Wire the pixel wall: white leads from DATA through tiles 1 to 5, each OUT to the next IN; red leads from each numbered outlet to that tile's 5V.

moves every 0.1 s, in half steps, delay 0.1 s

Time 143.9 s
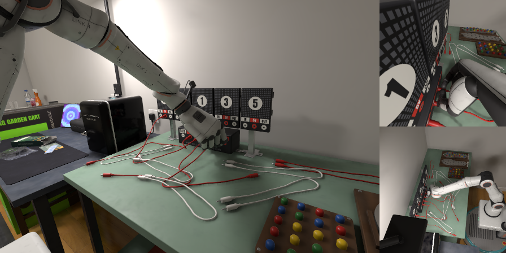C516 R516571423520586547575518436000t523554654i526579657m509564590r486561580l469559573e429468331

R504496508
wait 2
R501496506
R499498502
R498498499
R497498498
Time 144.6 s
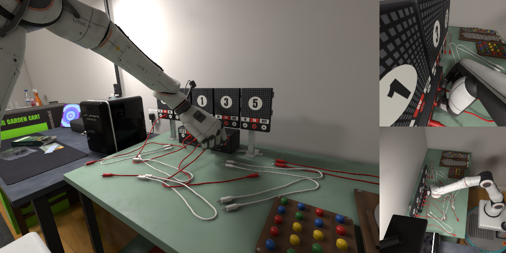C516 R517571423520586547575518436000t523554654i526579658m509564590r486561580l469559573e429468331

R499500502
R502500504
hold
hold
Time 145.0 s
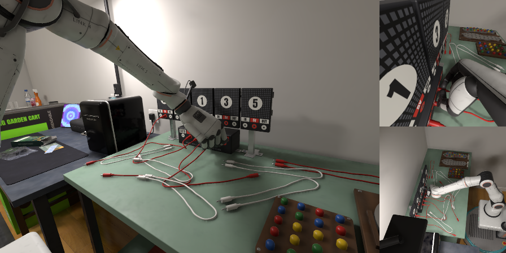C516 R517571423520586547575518436000t523554655i526579658m509564590r486561580l469559573e429468331

Rt503514493i503485491
Rt500499500i500499500
Ri500501500
Rt500498500i500502500
R498502503t501498500i500503500
Rt500497500i499503500
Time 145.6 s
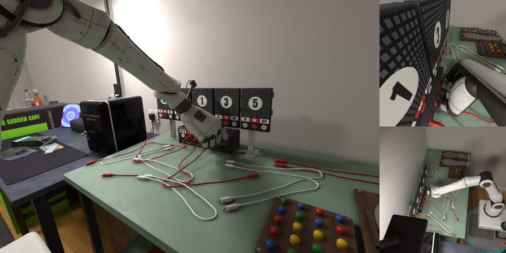C516 R517570424520586547575518436000t523552655i526580658m509564590r486561580l469559573e429468331

Rt501493500i499508500m500499506r500497504l500499502
Rt501495500i499506499m500498510r500499505l501496505
Rm500498511r500499506l501497507
Rm499500508r500499504l501499504
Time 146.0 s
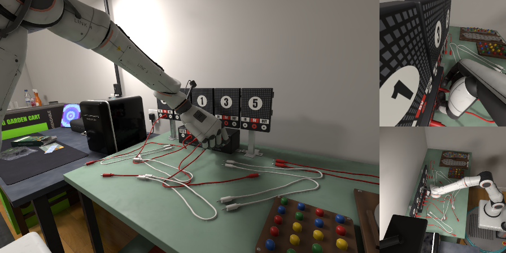C516 R517571424520586547575518436007t523546655i525587657m509562595r486559583l469557575e429468331

Rm499499504r500500503l501500502
Rm500500503r500500503l501500502
Rm500500503r500500503
Rr500500503l500500502
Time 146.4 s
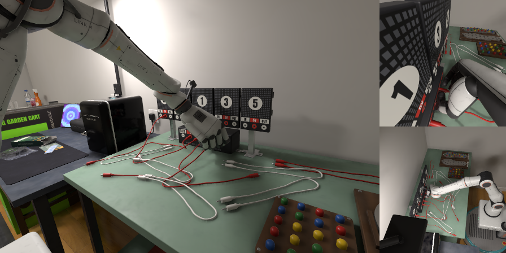C516 R517571424520586547575518436007t524546655i525588657m509561603r486559589l470556580e429468331

Rm500501502r500500503l500500503
Rr500499502
R497498498r500499502l501500502
R493496495l501500501
